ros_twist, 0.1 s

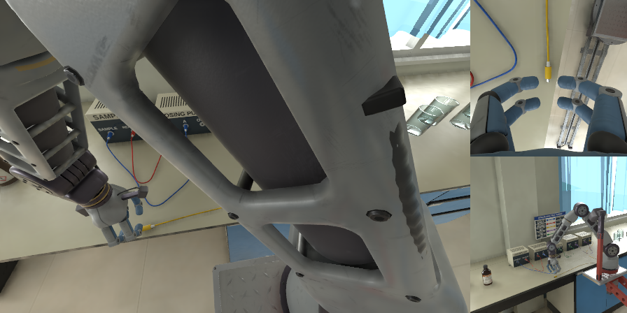R 526 422 56, 0 -6 -100, -98 -17 1, 26, tips 19 -21 131, 18 21 131, -18 21 131, -18 -21 130. Base. Head -9 49. Camera 304 178 538, 65 -10 -75, -15 -99 0

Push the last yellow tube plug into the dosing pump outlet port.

twist: {linear: {x: 0.004, y: -0.030, z: -0.031}, angular: {x: 0.00, y: 0.04, z: -0.04}}
gripper: {position: 0.025}
thumb: {thumb_x: 0.000, thumb_y: 0.012, thumb_z: 0.007}
index: {index_x: 0.000, index_y: -0.012, index_z: -0.003}
middle: {middle_x: 0.000, middle_y: -0.011, middle_z: -0.005}
ring: {ring_x: 0.000, ring_y: 0.009, ring_z: -0.003}
cmd_vel: {linear: {x: 0.000, y: 0.000}, angular: {z: 0.00}}
head: {pan: 0.00, tilt: 0.00}
